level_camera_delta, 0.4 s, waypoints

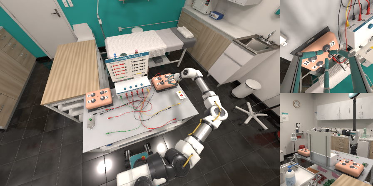R 305 804 678, -33 85 41, -61 -52 59, 26, tips 0 -19 199, 16 10 200, -16 11 199. Base. Camera 973, 0 84 55, 100 1 0

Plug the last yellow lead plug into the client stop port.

R535489427485470450501i500500500m500499500 B500500500
